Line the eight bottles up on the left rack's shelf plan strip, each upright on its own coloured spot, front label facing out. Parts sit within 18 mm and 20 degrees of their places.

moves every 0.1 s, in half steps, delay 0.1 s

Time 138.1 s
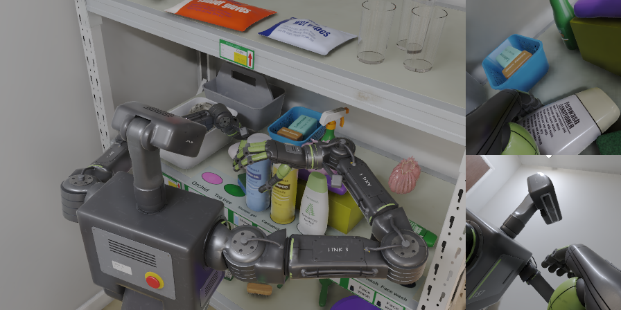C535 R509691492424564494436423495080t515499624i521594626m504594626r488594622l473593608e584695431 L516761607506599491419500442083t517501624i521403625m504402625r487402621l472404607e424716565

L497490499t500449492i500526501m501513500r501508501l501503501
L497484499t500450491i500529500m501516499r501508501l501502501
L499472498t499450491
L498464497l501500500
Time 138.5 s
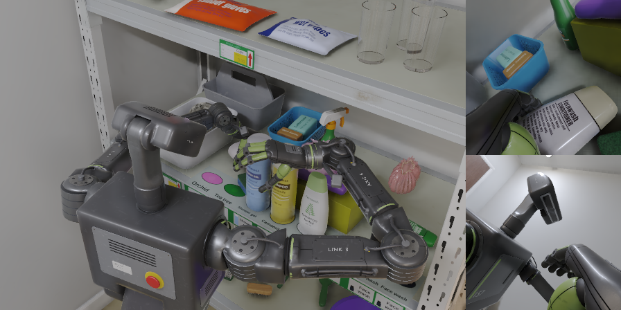C535 R509691492424564494436423495080t515499624i521594626m504594626r488594622l473593608e584695431 L516759607506599491419500442082t517499625i521403625m504402625r487401622l472403606e424715565

L496462498l501502501
L496468498
L497480499
hold
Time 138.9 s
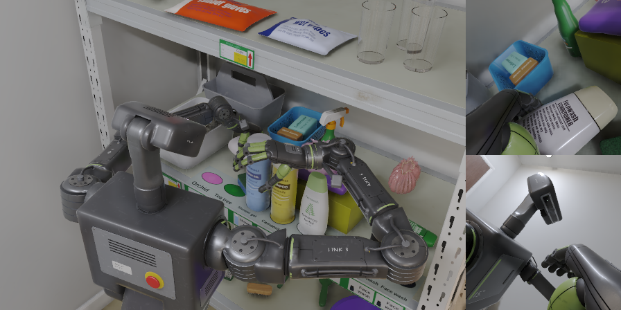C535 R509691492424564494436423495080t515499624i521594626m504594626r488594622l473593608e584695431 L516754607506599491419500442082t517499625i521403625m504402625r487401622l472403606e424713565

hold
Lt498450491l500502501
L496492498
L495480496501504494500
L494466495501508487500e482494505
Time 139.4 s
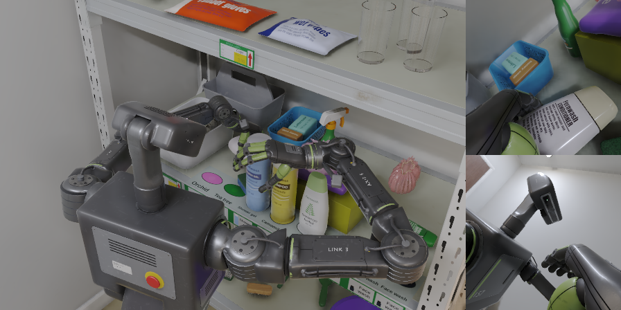C535 R509691492424564494436423495080t515499624i521594626m504594626r488594622l473593608e584695431 L516754607506599491419500442082t516499625i521403625m504402625r487401622l472403606e423713566

L490460490500512478500e462506504
L486458483500516468500e447522504
L480458477499518460500e433534502
L475454474500518454500t498450491r502508501e428538498
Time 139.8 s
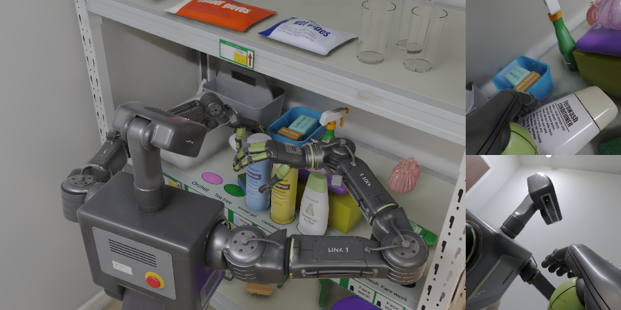C535 R509691492424564494436423495080t515499624i521594626m504594626r488594622l473593608e584695431 L515746605524597490415516450082t516500625i521403625m504402625r487401622l472403606e412717567

L470452470499514452500
L466450468495508450500
L461454464491502451500
L458458463486498451500
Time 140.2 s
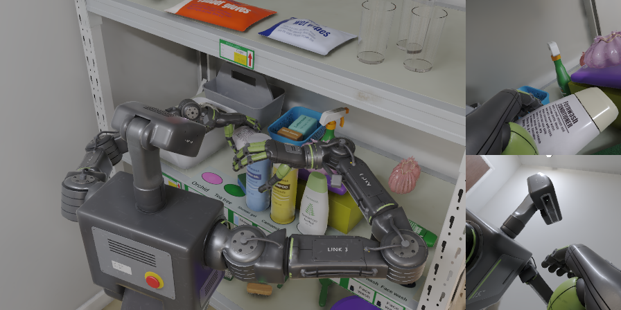C535 R509691492424564494436423495080t515499624i521594626m504594626r488594622l473593608e584695431 L511737599552584486420542457082t515500624i521403625m504402625r488401622l472403606e399724565

L457464462481494455500
L460474462475492456500
L464484462469490461500
L470492463465490466500
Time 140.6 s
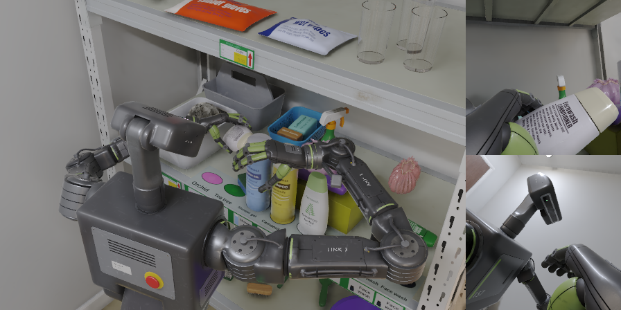C535 R508691492424564494436423495080t515499624i521594626m504594626r488594622l473593608e584695431 L502729591580556478443560444082t514500624i521404625m504402625r488401622l472403606e383738556

L475496464463490470500e461528468
L478502464461490471500e465518473
L481508465459490472500e462498483
L481508465459492475500t502449491i500528500r500508501l499502501e460464501
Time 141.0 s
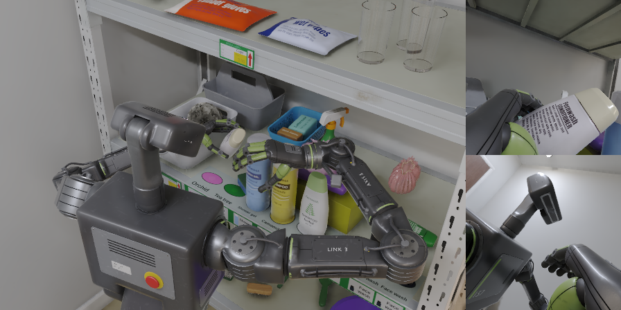C535 R509691492424564494436423495080t515499624i521594626m504594626r488594622l473593608e584695431 L498728583592529473461552424082t513500624i521404625m504402625r488401622l472403606e374741550

L480508467457492476500
L480510470455490477500
L481516472455488480500
L482520474457486483500
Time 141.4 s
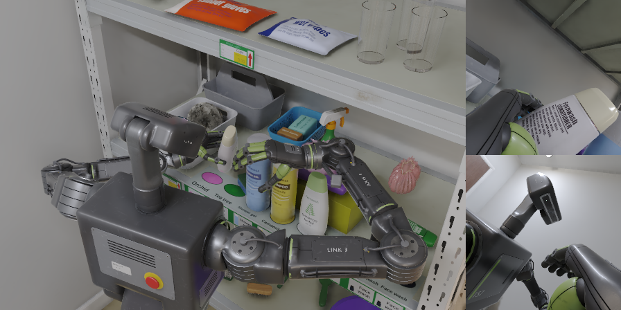C535 R508691492424564494436423495080t515499624i521594626m504594626r488594622l473593608e584695431 L494730578596506473473533409082t513500624i521404625m504402625r487401622l471403606e368736550

L484530477458486488500t504449491
L486536480464488493500
L492540488478492496500
L498538494
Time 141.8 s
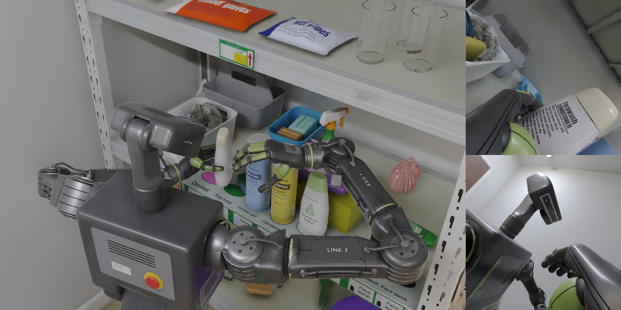C535 R509691492424564494436424495080t515499624i521594626m504594626r488594622l473593608e584695431 L491738573598490485485503401082t514500624i521403625m504402625r487401622l471403606e366739547

L501522497
L499504498
hold
hold
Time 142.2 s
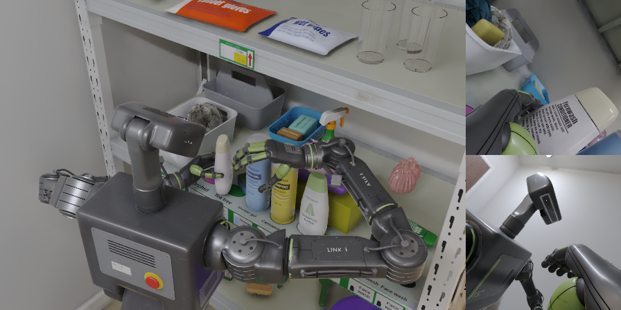C535 R509691492424564494436423495080t515499624i521594626m504594626r488594622l473593608e584695431 L491742573598489486486501401082t514500624i521403625m504402625r487401622l471403606e367741546

L499498498500500500500
L499504498498500501500
L497508499496500501500
L498508501
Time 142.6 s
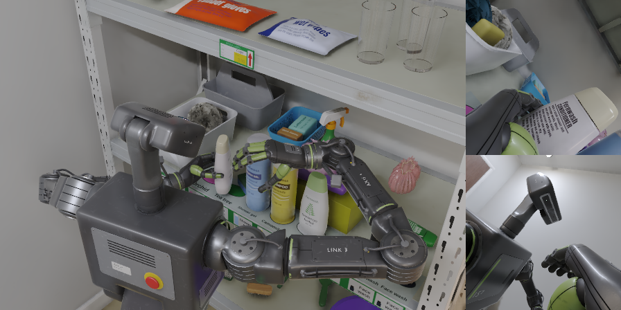C535 R509691492424564494436424495080t515499624i521594626m504594626r488594622l473593608e584695431 L491743573598490486486501401082t514500624i521403625m504402625r487401622l471403606e367741546

L498508501
L499508498
L498508497t504449491i499528500l500502501
L499506498
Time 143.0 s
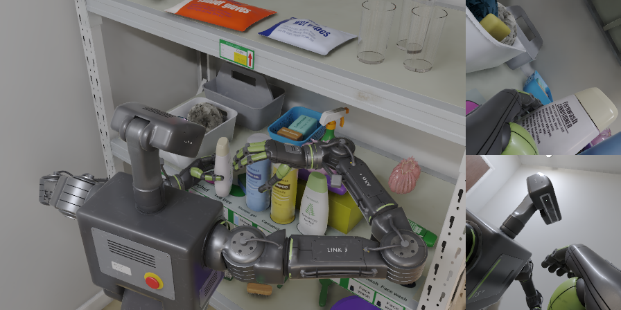C535 R509691492424564494436423495080t515499624i521594626m504594626r488594622l473593608e584695431 L491746573598490486486499401082t514500624i521403625m504402625r487401622l471403606e367743545

L499508498
L499496498
hold
hold
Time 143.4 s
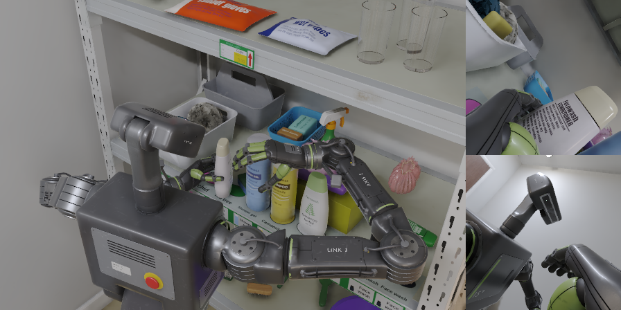C535 R508691492424564494436424495080t515499624i521594626m504594626r488594622l473593608e584695431 L491746573598489486486500401082t517500624i521403625m504402625r487401622l472403606e367744545

hold
hold
hold
Lt500452493i500528501m502516500r501507501
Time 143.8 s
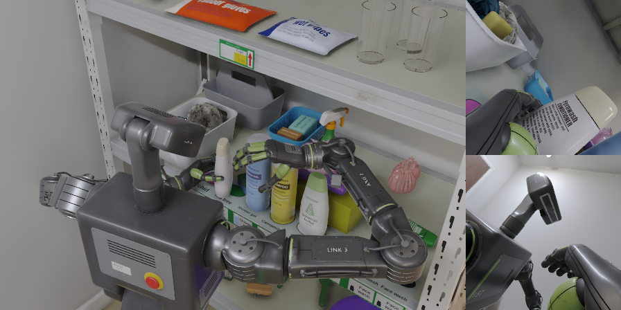C535 R509691492424564494436423495080t515499624i521594626m504594626r488594622l473593608e584695431 L491746573598490486486499401082t516500624i520403625m503402625r487401622l472403606e367743545

Lt500476499i500513501m501507500r500503500l500501500
Lt500501500i500499500m500499500r500499500l500499500
Lt500502500i500498500m500498500r500498500l500498499
Lt500504500i500496500m500496500r500496500l500496498
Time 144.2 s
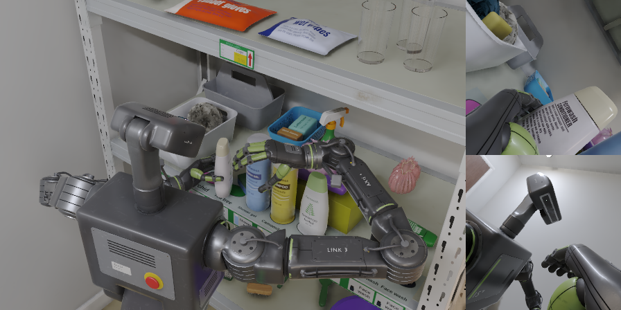C535 R509691492424564494436423495080t515499624i521594626m504594626r488594622l473593608e584695431 L491746574598489486486499401086t516502624i520402625m503401625r487400622l472403606e367743545

Lt501511498i500492499m500493500r500494500l500493496
Lt500510498i500494499
Lt499506499i501498500m501497500l500497498
Lt499501500m501500500
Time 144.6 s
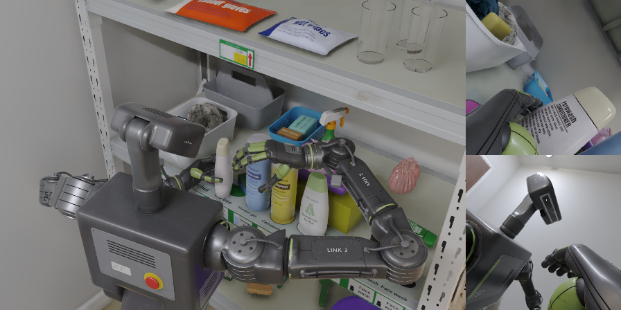C535 R509691492424564494436423495080t515499624i521594626m504594626r488594622l473593608e584695431 L491746573598489486486499401096t515513623i521394624m504394625r487394622l472396602e367743545

Lr501500500
Ll500501501
Ll501500500
hold
hold
